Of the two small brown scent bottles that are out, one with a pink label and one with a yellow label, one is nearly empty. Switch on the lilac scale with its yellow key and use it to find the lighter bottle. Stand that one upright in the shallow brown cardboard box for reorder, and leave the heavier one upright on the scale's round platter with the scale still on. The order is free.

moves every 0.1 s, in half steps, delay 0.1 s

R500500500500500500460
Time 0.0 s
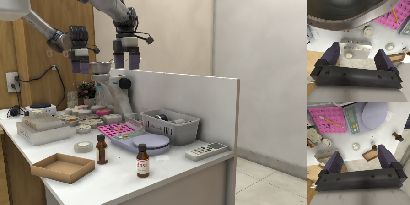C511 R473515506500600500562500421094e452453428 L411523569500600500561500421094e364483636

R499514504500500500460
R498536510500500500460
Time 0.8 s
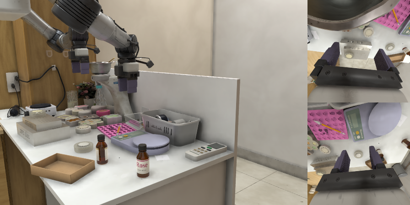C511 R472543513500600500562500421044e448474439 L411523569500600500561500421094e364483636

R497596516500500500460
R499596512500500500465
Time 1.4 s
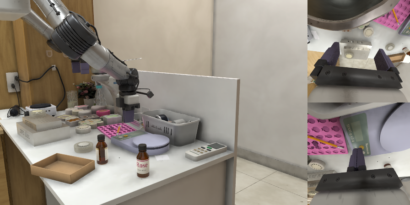C511 R471572517500600500562500421000e442488449 L411523569500600500561500421094e364483636

R502536500
R502516500
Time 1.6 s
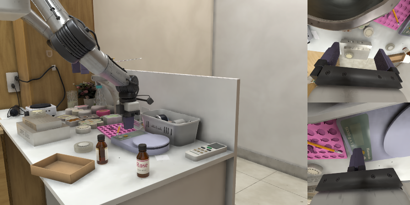C511 R471578517500600500562500421000e440491452 L411523569500600500561500421094e364483636

R500506500
hold
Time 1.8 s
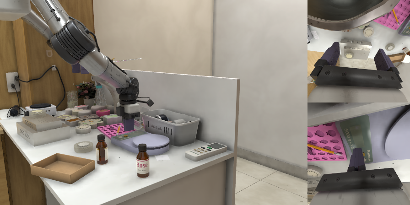C511 R471579517500600500562500421000e440492454 L411523569500600500561500421094e364483636

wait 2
R500502498
R499506494
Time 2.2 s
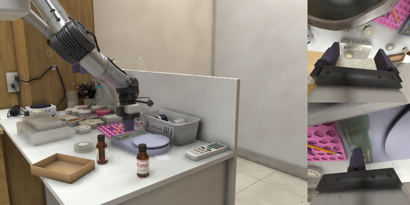C511 R471579517500600500562500421000e440492454 L411523569500600500561500421094e364483636

R497508493
R497508493
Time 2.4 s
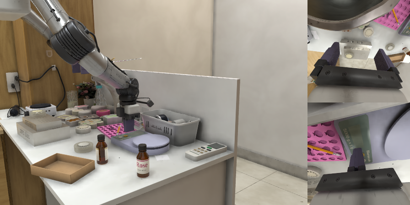C511 R471580516500600500562500421000e440492453 L411523569500600500561500421094e364483636

R499508494
R499510494
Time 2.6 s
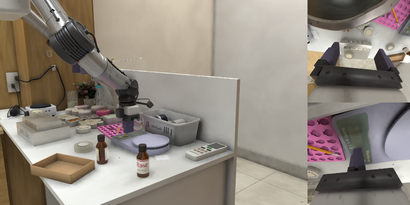C511 R471581515500600500562500421000e439492453 L411523569500600500561500421094e364483636

R499510494
R499508496
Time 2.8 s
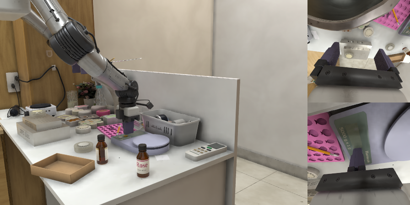C511 R471582514500600500562500421000e439492453 L411523569500600500561500421094e364483636

R500506498
R500506500
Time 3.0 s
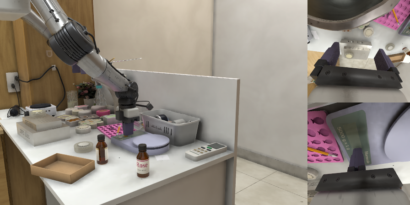C511 R471583514500600500562500421000e439492453 L411523569500600500561500421094e364483636

R500506502
R500508502
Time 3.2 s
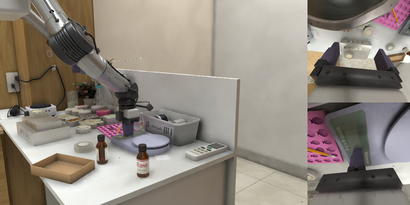C511 R471584514500600500562500421000e439493454 L411523569500600500561500421094e364483636

R500508502
R500500502
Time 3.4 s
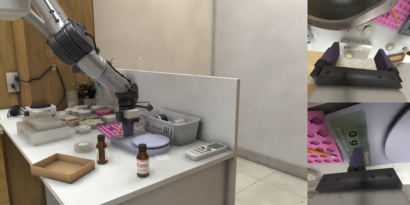C511 R471584514500600500562500421000e439493454 L411523569500600500561500421094e364483636

hold
hold
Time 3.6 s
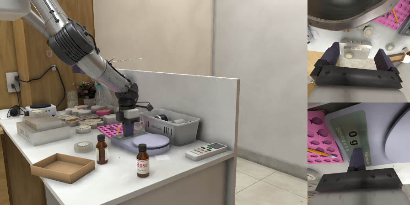C511 R471584514500600500562500421000e439493454 L411523569500600500561500421094e364483636

hold
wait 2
R503462488
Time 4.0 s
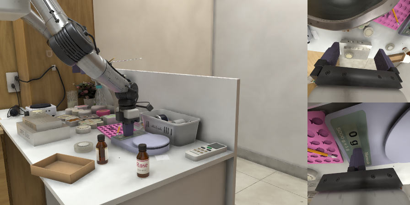C511 R471584514500600500562500421000e439493454 L411523569500600500561500421094e364483636

R506424471500500500540
R517420440500500500540
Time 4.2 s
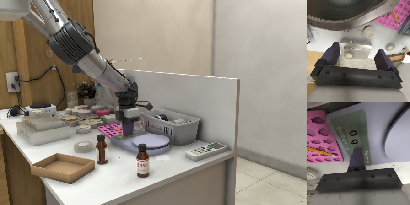C511 R471581514500600500562500421000e439491451 L411523570500600500561500421094e364483636

R521434419500500500540
R524450405500500500540
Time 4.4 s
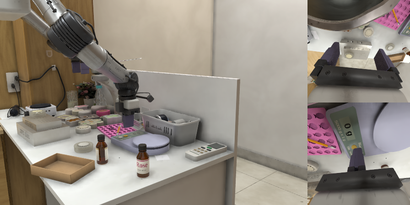C511 R473570505500600500562500421005e442481440 L411523569500600500561500421094e364483636

R526464397500500502540
R529476394500500502540
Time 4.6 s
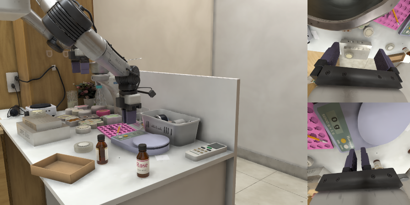C511 R475565494500600500562500421023e442473432 L411523569500600500561500421094e364483636

R529484394500500500536
R527492391
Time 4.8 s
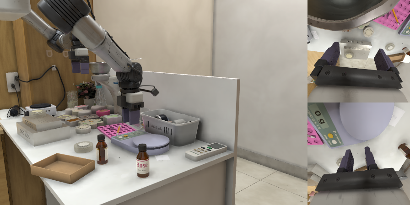C511 R477563485500600500562500421037e443469429 L411523569500600500561500421094e364483636

R527496391
R527498393
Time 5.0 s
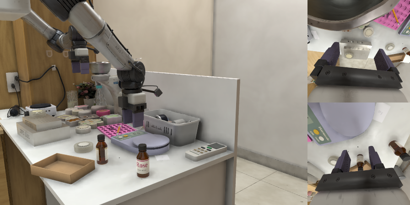C511 R480562473500600500562500421055e443462425 L411523569500600500561500421094e364483636

R527498393
R527500393
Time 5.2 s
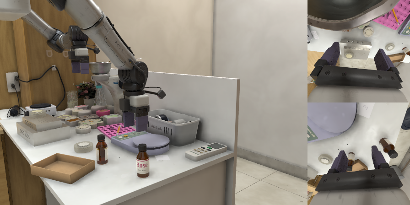C511 R484562459500600500562500421064e443454421 L411523569500600500561500421094e364483636

R527500402
R519500432
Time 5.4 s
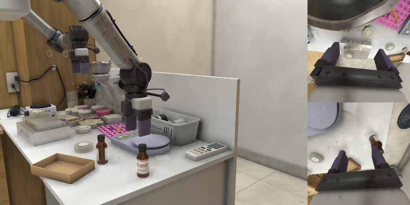C511 R486562449500600500562500421064e443452420 L411523569500600500561500421094e364483636

R510500463
R503500486
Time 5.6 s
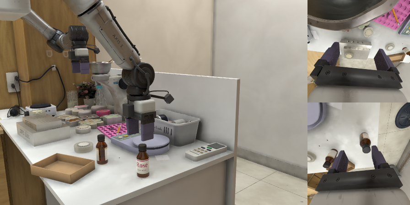C511 R488562441500600500562500421064e443451419 L411523569500600500561500421094e364483636

hold
hold
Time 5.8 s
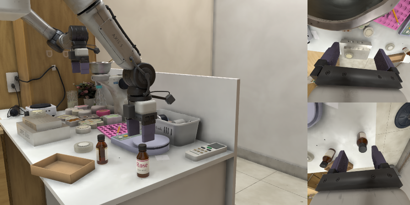C511 R488562439500600500562500421064e443450419 L411523569500600500561500421094e364483636

hold
R504518493
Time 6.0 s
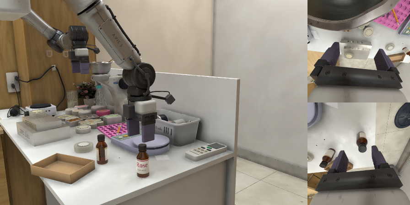C511 R488562439500600500562500421064e443450419 L411523569500600500561500421094e364483636

R507538485
R502562490
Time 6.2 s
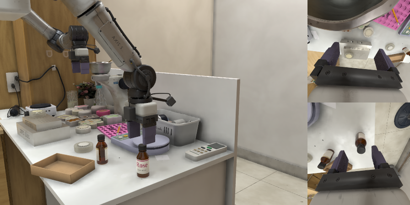C511 R489564438500600500562500421064e442452419 L411523569500600500561500421094e364483636

R500574498500500500486
R498564502
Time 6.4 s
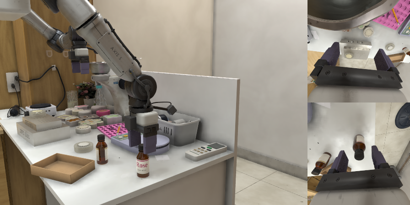C511 R489572437500600500562500421064e441459422 L411523569500600500561500421094e364483636

R500544500
R502520498
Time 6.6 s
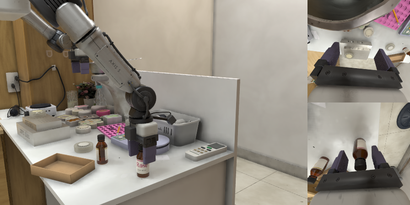C511 R489579437500600500562500421055e439469426 L411523569500600500561500421094e364483636

R500506500
hold
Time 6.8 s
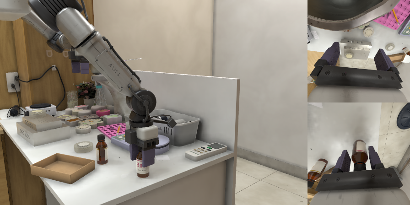C511 R489580437500600500562500421050e439470427 L411523569500600500561500421094e364483636

R500500500500502500483
hold
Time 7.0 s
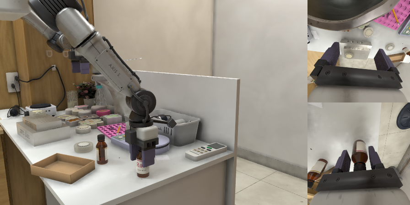C511 R489580437500600500561500421041e439470427 L411523569500600500561500421094e364483636

R500500500500500500500
hold
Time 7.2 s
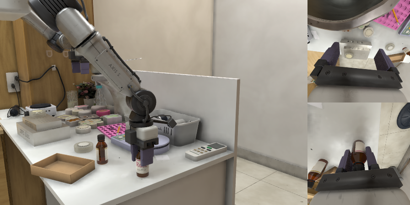C511 R489580437500600500561500421037e439470427 L411523569500600500561500421094e364483636

R500496500
R502476502
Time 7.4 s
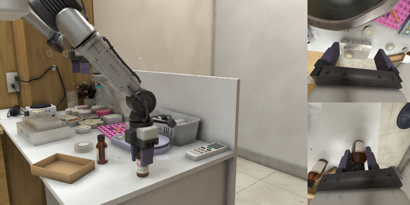C511 R489580437500600500561500421036e439470427 L411523569500600500561500421094e364483636

R502454509
R506438530
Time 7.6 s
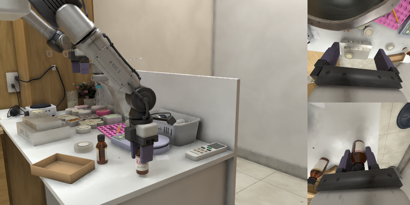C511 R489575438500600500561500421036e440465424 L411523569500600500561500421094e364483636

R504436556
R505454581
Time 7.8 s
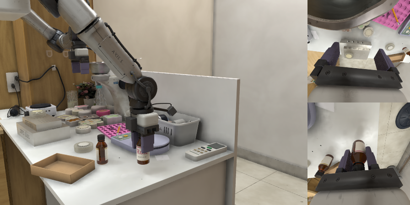C511 R490569442500600500561500421036e441462423 L411523569500600500561500421094e364483636

R505476591
R506492597
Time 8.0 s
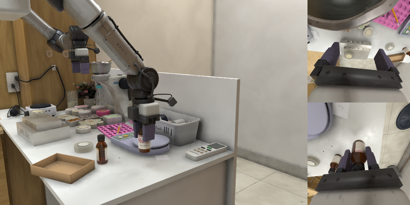C511 R491565451500600500561500421036e443458422 L411523569500600500561500421094e364483636

R507498600
R507500600
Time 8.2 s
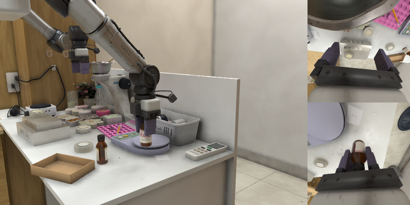C511 R491564462500600500561500421036e444461425 L411523569500600500561500421094e364483636

R508500598
R508502598e514540548
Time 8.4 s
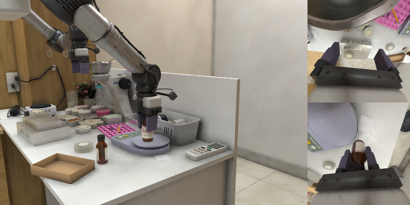C511 R493564473500600500561500421036e445466429 L411523569500600500561500421094e364483636

R507506591
R506510569
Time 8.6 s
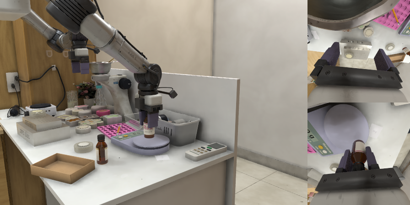C511 R494565486500600500561500421036e447473437 L411523569500600500561500421094e364483636

R503514544
R502508519
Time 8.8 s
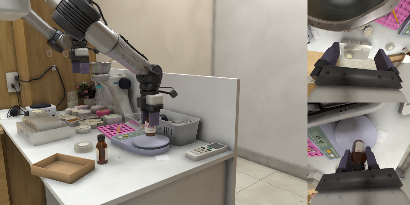C511 R494566491500600500561500421036e447475439 L411523570500600500561500421094e364483636

hold
hold
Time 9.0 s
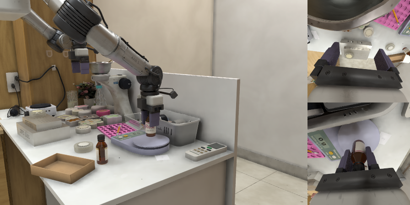C511 R495567492500600500561500421036e448477442 L411523569500600500561500421094e364483636

hold
R498514500
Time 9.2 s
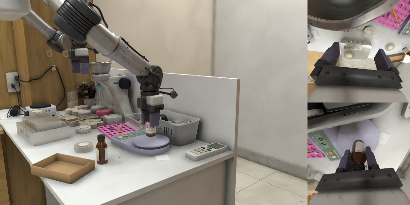C511 R494567492500600500561500421036e448476442 L411523569500600500561500421094e364483636

R500526500
R500522500
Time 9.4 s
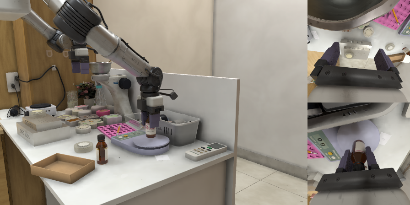C511 R494569492500600500561500421036e447477442 L411523569500600500561500421094e364483636

R500510500500500500512
hold
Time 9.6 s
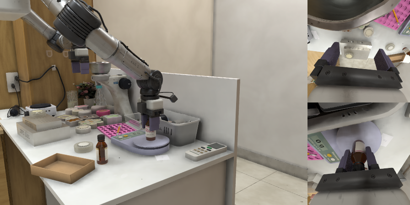C511 R494571492500600500561500421036e447479444 L411523569500600500561500421094e364483636

hold
hold
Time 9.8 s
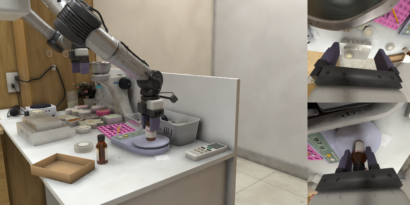C511 R494571492500600500561500421047e447479444 L411523569500600500561500421094e364483636

hold
hold
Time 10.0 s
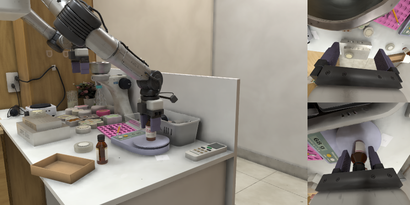C511 R494571492500600500561500421048e447479444 L411523569500600500561500421094e364483636

hold
hold
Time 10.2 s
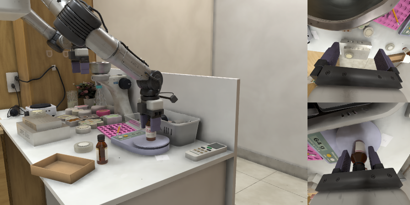C511 R494571492500600500561500421048e447479444 L411523569500600500561500421094e364483636

hold
hold
hold
hold
R500500500500500500485
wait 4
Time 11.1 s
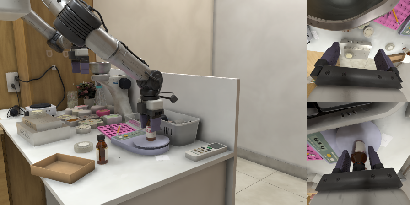C511 R494571492500600500561500421048e447479444 L411523569500600500561500421094e364483636

hold
hold
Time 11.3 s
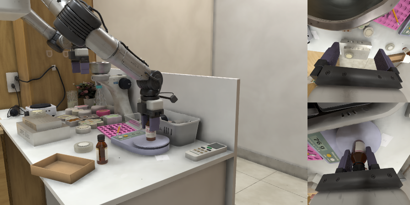C511 R494571492500600500561500421037e447479444 L411523569500600500561500421094e364483636

hold
R500486500
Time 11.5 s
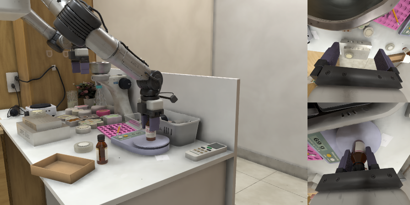C511 R494571492500600500561500421037e447479444 L411523569500600500561500421094e364483636

R498460500
R488434489
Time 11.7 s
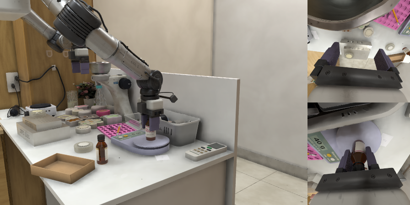C511 R494569492500600500561500421036e447477441 L411523569500600500561500421094e364483636

R471420475
R449430462
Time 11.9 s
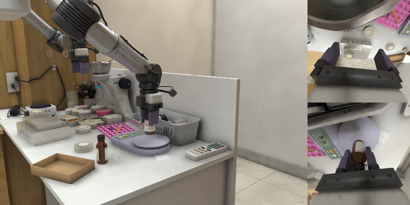C511 R492560490500600500561500421036e447470435 L411523569500600500561500421094e364483636

R431456450
R418478442
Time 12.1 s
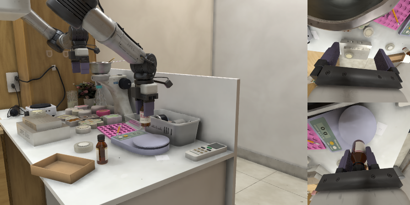C511 R488554487500600500561499421036e447465431 L411523569500600500561500421094e364483636

R413492438
R413498438
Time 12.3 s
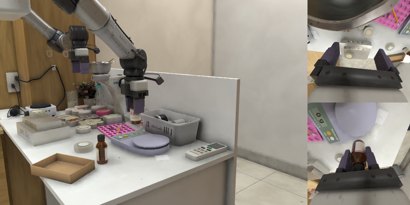C511 R476552480500600500561500421036e445453422 L411523569500600500561500421094e364483636

R413500438
R413500436
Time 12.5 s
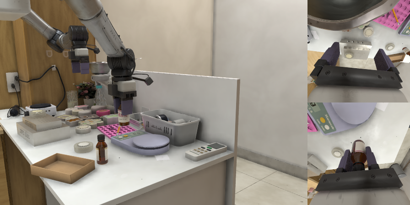C511 R467551473500600500561500421036e444446419 L411523569500600500561500421094e364483636

R413500436
R413500438
